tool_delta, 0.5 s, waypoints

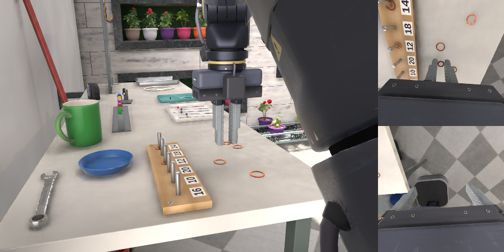R 388 52 533, 0 100 0, 97 0 22, 110. L 63 171 512, 0 100 0, 97 0 23, 15. Camera 1030, -1 28 96, 100 2 0

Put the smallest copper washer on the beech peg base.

R500500500500500500500 L451407485500500500496
